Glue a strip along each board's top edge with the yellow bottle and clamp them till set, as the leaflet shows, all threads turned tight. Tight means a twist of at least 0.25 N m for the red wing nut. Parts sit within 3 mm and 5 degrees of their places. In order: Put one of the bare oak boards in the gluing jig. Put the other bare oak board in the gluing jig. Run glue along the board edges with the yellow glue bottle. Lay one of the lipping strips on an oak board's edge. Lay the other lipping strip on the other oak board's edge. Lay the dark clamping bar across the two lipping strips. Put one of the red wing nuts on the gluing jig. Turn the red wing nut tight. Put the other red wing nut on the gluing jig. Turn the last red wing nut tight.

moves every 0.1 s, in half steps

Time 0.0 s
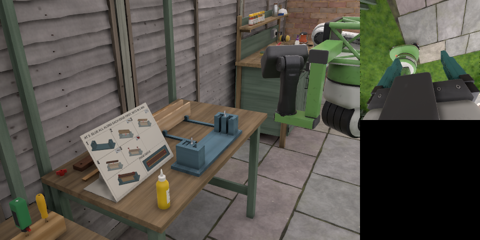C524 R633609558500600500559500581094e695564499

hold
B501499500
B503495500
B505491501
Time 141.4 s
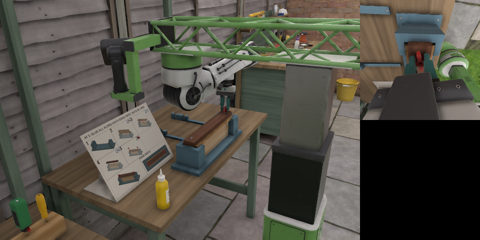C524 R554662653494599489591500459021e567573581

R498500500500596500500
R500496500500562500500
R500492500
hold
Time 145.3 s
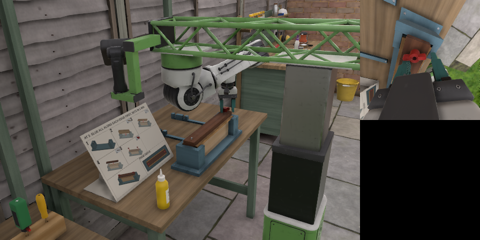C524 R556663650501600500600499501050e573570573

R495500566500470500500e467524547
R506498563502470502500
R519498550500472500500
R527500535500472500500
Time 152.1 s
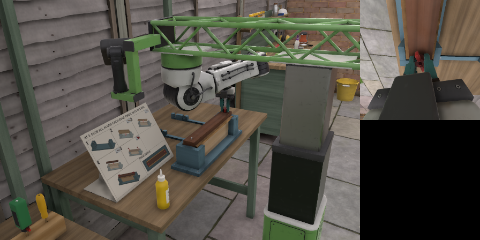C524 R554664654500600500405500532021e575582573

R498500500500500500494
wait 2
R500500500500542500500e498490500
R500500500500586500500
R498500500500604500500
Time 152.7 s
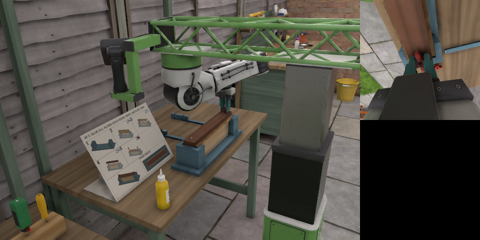C524 R554664654500600500419500558021e575581573

R498500500500604500500e498492500
R498498500500604500500
R498498500500604500500e496486502
R498498500500592500500
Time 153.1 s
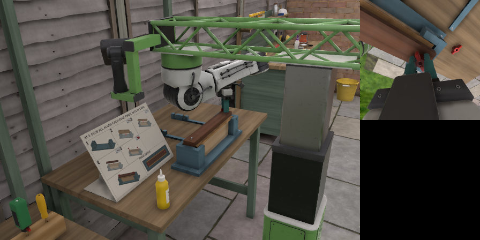C524 R554664654500600500481500598021e574579574

R498498500500578500500e496490504
R498498500500570500500
R498498500500570500500e496490504
R498498500500570500500
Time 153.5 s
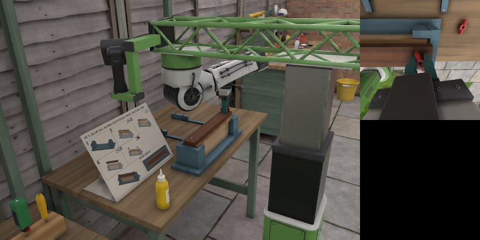C524 R554664654501600500541500591021e574577574

R498498500500568500500e496488502
R498498500500568500500
R498498500502570500500
R498498500502570500500e496488504
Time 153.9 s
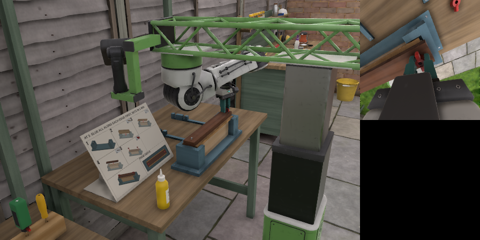C524 R554664654501600500580499560021e573576575

R500498500500570500500
R500498500500570500500
R500498498500570500500e496488502
R500498498500570500504
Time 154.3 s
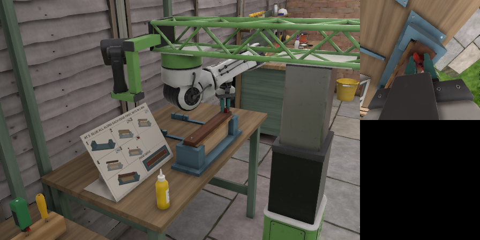C524 R554664654500600500598500520020e572574576

R500498498500570500500
R500498498500570500500e494486503
R498498498500570500500
R498498498500570500500
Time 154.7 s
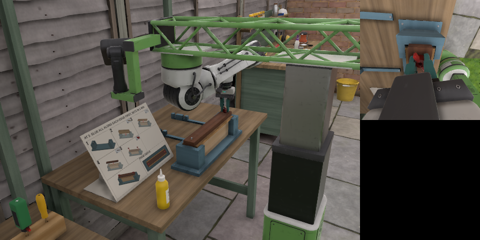C524 R554664654500600500595500470020e571571576

R498498498500570500500
R498498498500570500500e491484505
R498498498500572500500
R498498498500572500500
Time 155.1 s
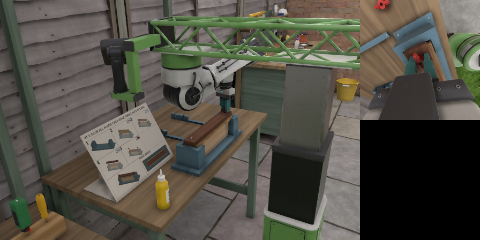C524 R554664654500600500564499423020e570569577

R498498498500572500500
R498498500500572500500e489484505
R498498500500568500500e496492502
R498498500500552500500e504506496
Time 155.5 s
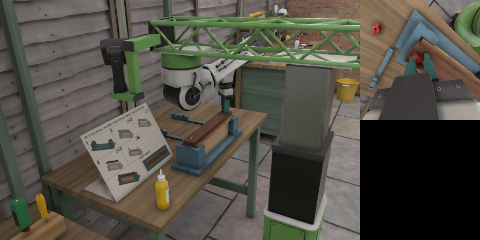C524 R554664654500600499522499402020e568567578

R498498500500536500500
R498498500500528500500
R498498500500528500500
R498498500500526500500
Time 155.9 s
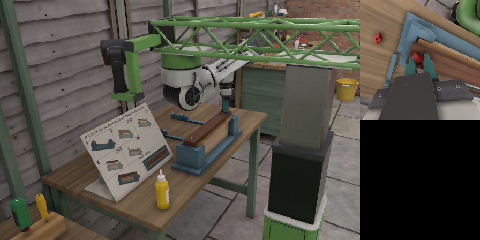C524 R554664654500600499503499400020e569568577

R498498500500526500500
R498498500500528500500
R498498500500528500500
R498498500500528500500
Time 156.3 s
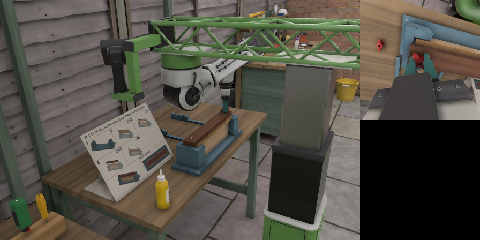C524 R554664654500600499487499401020e569568578

R500500500500500500500
hold
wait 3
R500500500500498500526
hold
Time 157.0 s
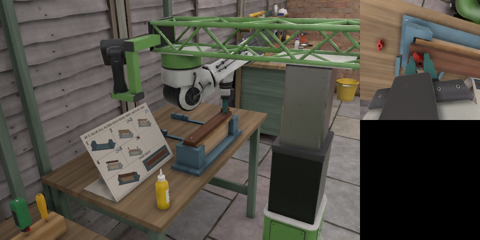C524 R554664654500600500488500401020e569568577

hold
hold
hold
hold
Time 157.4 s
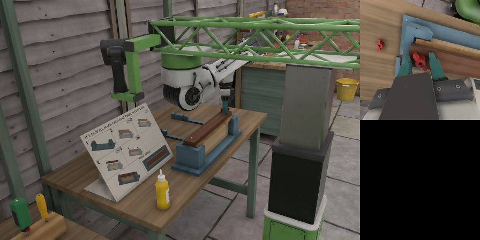C524 R554664654500600500489500401046e569568578

R500498500
R500488500
R500472500500500500516
R500454498
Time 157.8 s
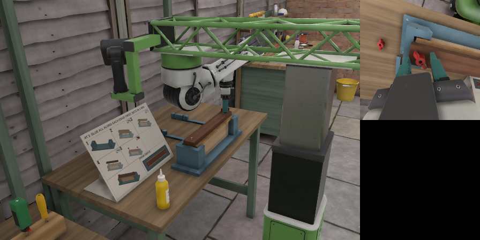C524 R554661654500600500489500401046e569567577

R500442498
R500444500e505484486
R500456500e507494489
R500476500e505498492
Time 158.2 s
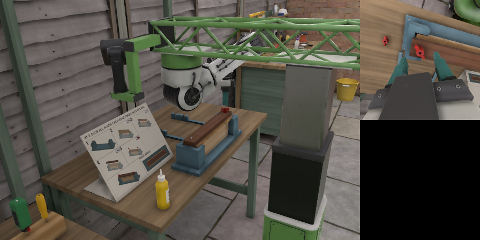C524 R554651653500600500489500401062e570563574

R500490500
R500498500
hold
hold
B499499500
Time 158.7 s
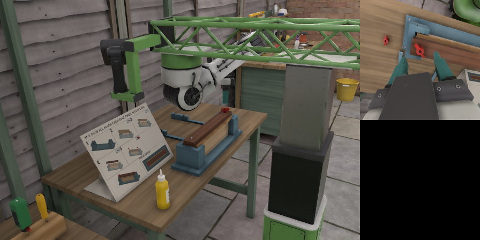C524 R554649654500600499489499401062e570562574

B497496500
B495493500
B493490500
B490487500
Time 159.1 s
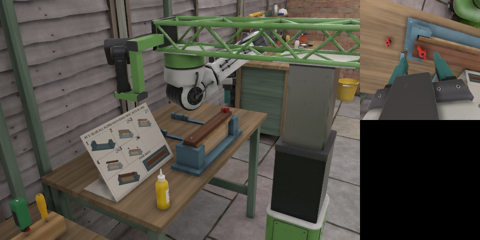C524 R557649655500600499489500401062e573562575

B488484500
B486481500
B483478500
B481475500
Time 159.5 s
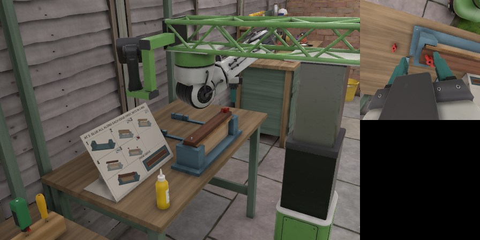C524 R565649658500600499489499401062e583562579

B479473500
B478471500
B476468500
B475466500
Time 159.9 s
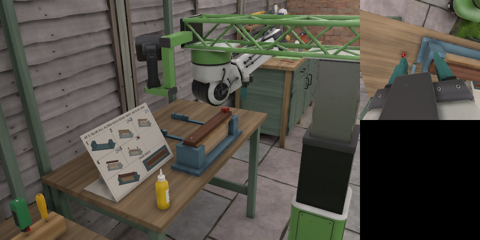C524 R580649664500600500489500401062e598562585

B474465501
B473464501
B472463500
B471462500
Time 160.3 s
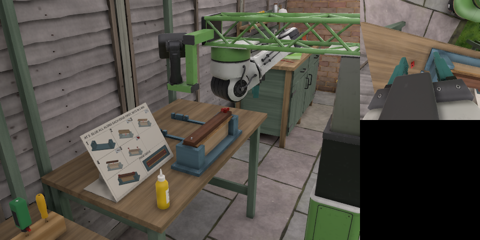C524 R600649672500600499489499401062e616562592

B471462500
B471462500
B471462500
B472462500
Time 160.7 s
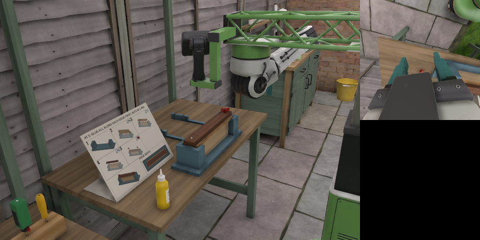C524 R620649680500600499489499401062e635562600

B472463500
B473464500
B474465500
B475467500
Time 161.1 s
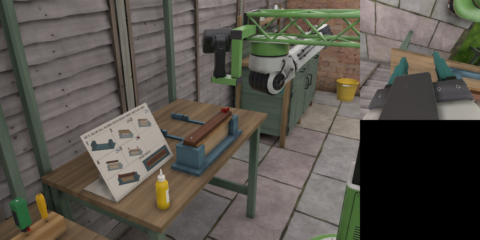C524 R638649687500600499489499401062e654562608

B477469500
B478471500
B480473501
B481475501
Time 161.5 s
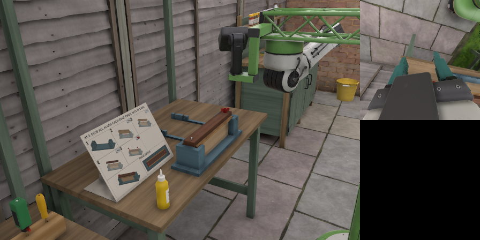C524 R651649693500600499489499401062e669562614

B483478500
B486481500
B488484500
B490487500
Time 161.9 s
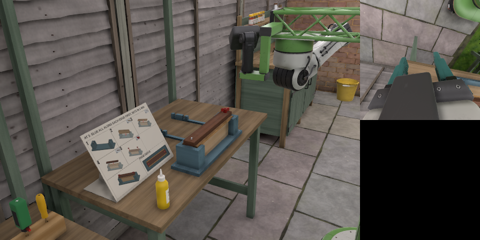C524 R663649698500600499489499401062e678562618

B493491500
B496494500
B498497500
hold
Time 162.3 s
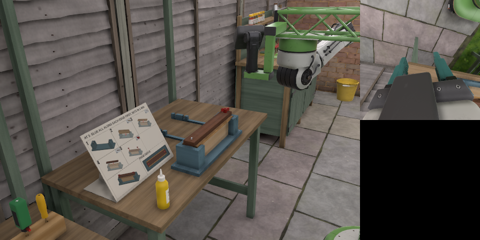C524 R666649699500600499489499401062e682562619

hold
hold
R480506498500486500494
R458512498500470500500
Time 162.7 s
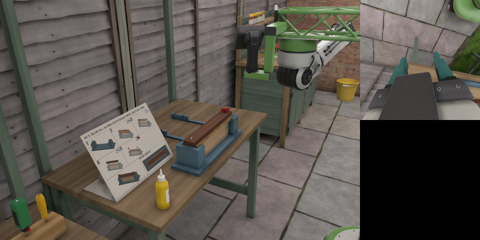C524 R666649699500600499490500400062e682563619

R432520497500450500500
R416524495500438500500
R406528494500432500500e481514528
R404528496500430500494e477516532
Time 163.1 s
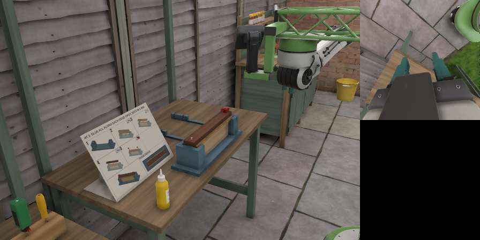C524 R648655698500600499534499406056e679566624

R404528496500428502500e474520534
R402528494500428502500e472524535
R402528494500428500500e468524537
R402528496500430500500e464524538
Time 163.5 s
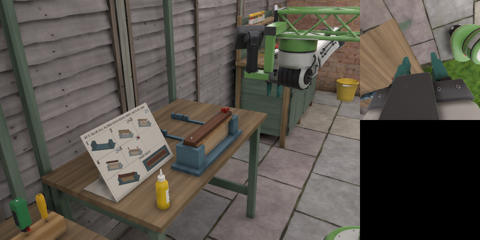C524 R630660697500600499573499431050e673570631

R402530494500430502500e460526540
R404528494500430502500e456526540
R404528494500428500500e452526539
R404528496502428500500e448528539
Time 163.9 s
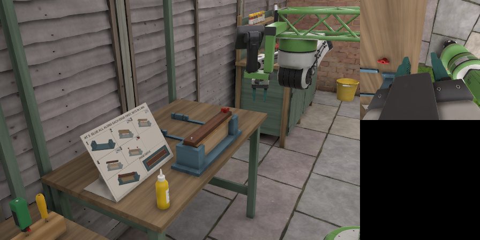C524 R607667696500600499599500483050e664576640

R402530494500430500500e442526538
R404530494500430500500e438530538
R404528496500428500500e434526535
R404528496500428502500
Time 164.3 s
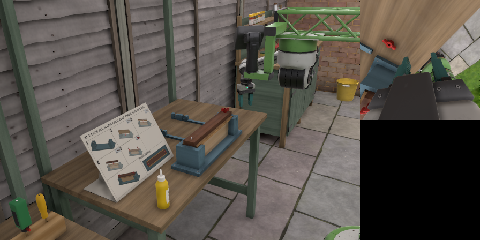C524 R589673695500600499596500529050e651582648

R404526496502430502500
R410526495502436500500
R428520495500448500500
R448514497500462500500e457510512
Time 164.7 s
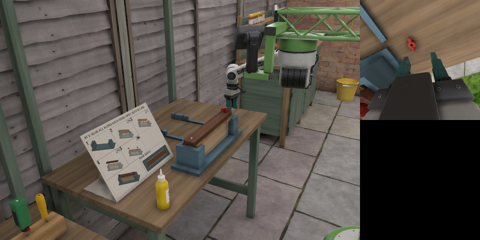C524 R570678694500600500571500571050e637588653

R474506499500480500500
hold
hold
R500500498
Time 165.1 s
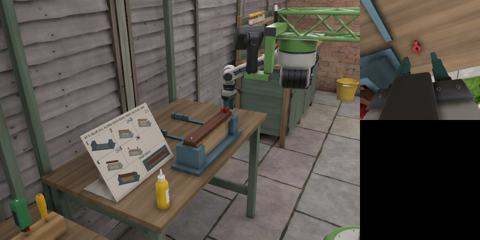C524 R565680694500600500561500579050e634588654

R498504498502500500494
R494524495
R491548493500500502500
R491568493
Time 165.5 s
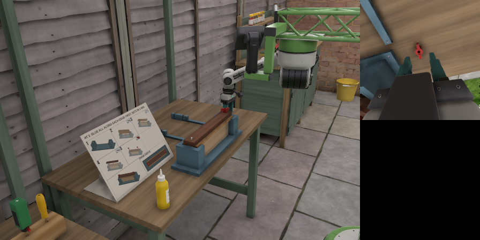C524 R564685693500600500561500579044e633592654

R494574495e484544500
R498564498
R500546500
R500524500
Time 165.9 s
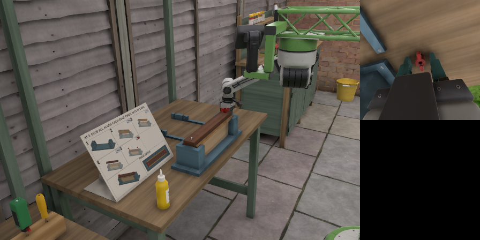C524 R563698693500600500561500579044e630600654

R500506500
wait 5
R500498500
hold
hold
hold
R500498500500500500460
R500498500500500500460
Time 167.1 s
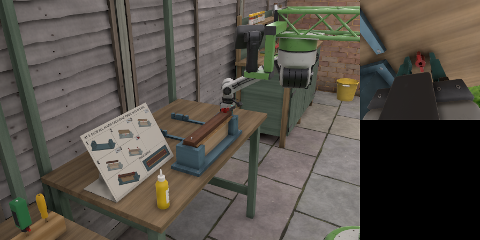C524 R563699693499600500561500579044e630601654

R500500500500500500460
hold
R500500500500500500460
R500498500500500500467
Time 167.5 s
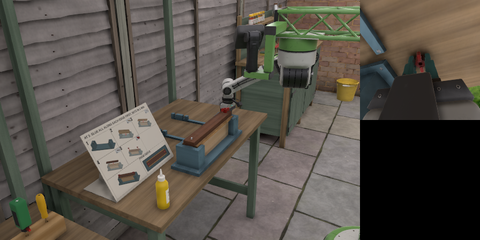C524 R563699693499600500561500579022e630601654

hold
hold
R502486500500496500500
R502462500500488500500
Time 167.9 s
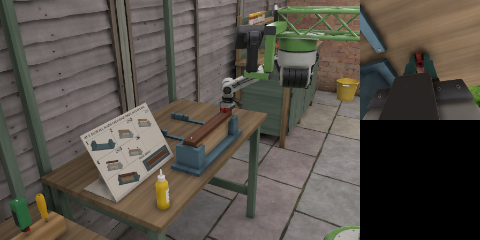C524 R563697693499600500559500581021e630600654

R500432500500474500500
R500404498500458500500e514432501
R497386494500444500500
R492382481500438498500
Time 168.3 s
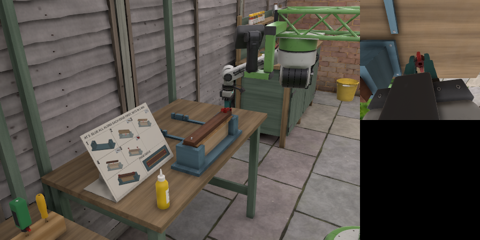C524 R563676692499600501530500595021e633588654

R484392460500434498500e509428493
R474406439500432500500e507434491
R466424420498432500500e501448492
R460444405498436498500e492460495
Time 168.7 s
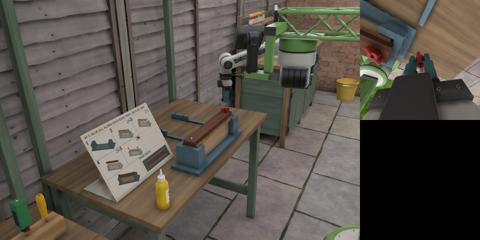C524 R557658678500600501481499598021e635574652

R455460395500440500500e484470498
R455472391500442500500e478478500
R455480391498442500500e470486503
R453486391498442500500e459492506
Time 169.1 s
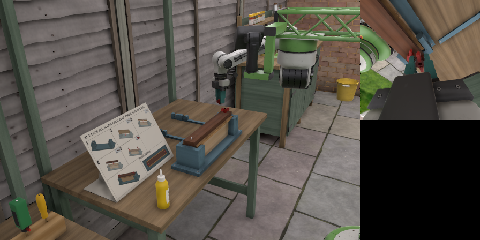C524 R547652655500600501442499581021e631569652

R453494389498442500500e449494507
R451500388500442500500
R451506388500442500500
R453508389500442500500e423510506
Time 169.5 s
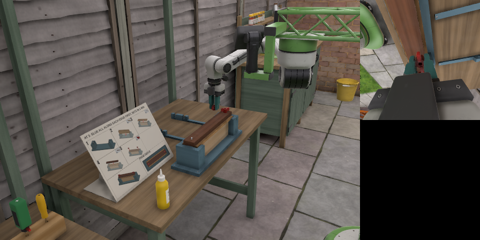C524 R537653632500600501413499550021e618569654

R453510389498442500500e417508503
R453510389498444500500e410510499
R453510389500444500500e402516494
R453508389500444500500e395514485
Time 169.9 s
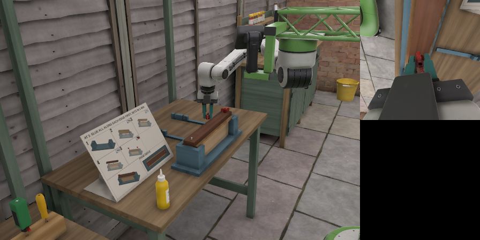C524 R527655608500600500400500510021e599571654

R453508389500442500500e394514479
R453508391500442500500e392514471
R455508391500444500500e391518463
R455508393498446500500e398516457
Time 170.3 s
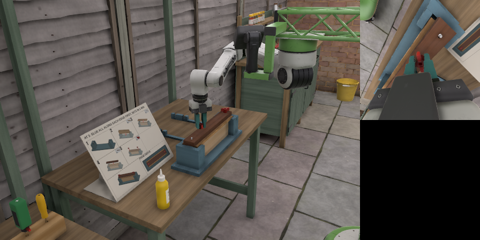C524 R517657585500600501405500469021e575574648

R460508405498452500500e410512454
R469506426500462500500
R483504454500476502500
R492502481
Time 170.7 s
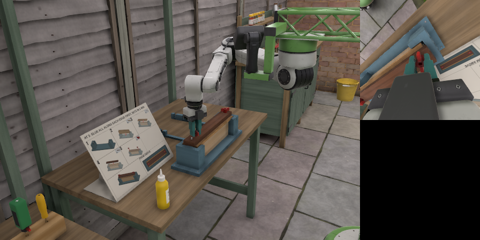C524 R511658572500600500415500447021e560577639

R498500496498498500500
hold
R500498500500500500500
R493500507
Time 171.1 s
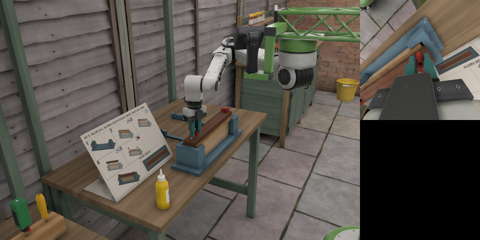C524 R511658571500600500416500446021e560577639

R482504518
R480510522
R484514516
R491514509
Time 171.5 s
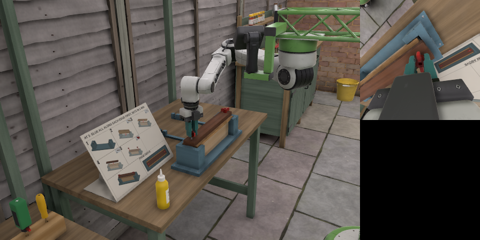C524 R507661575500600500415500447021e560579640

hold
hold
hold
R500500500502500500500
hold
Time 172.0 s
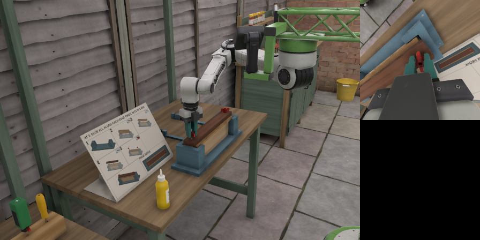C524 R507661576500600500415500447021e560579640

R502504498
R502508500
R500510500
R500510500
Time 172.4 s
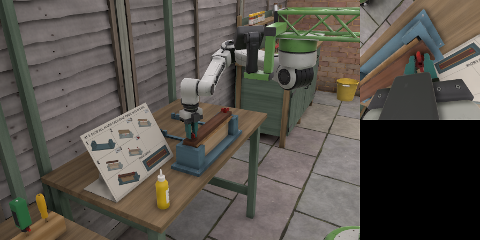C524 R507663575500600501416500446021e560580639

R500500500
hold
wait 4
R500500500500506500500
R500500500500542500500
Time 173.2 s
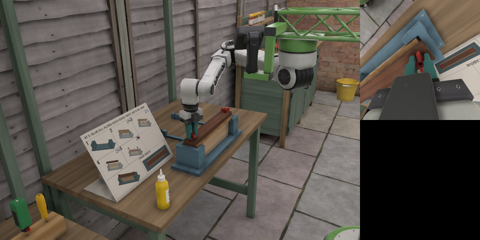C524 R507663575500600500415500448021e560581640

R500500500500580500500
R500500500500600500500e502504502
R500500500500604500500
R502500500500604500500
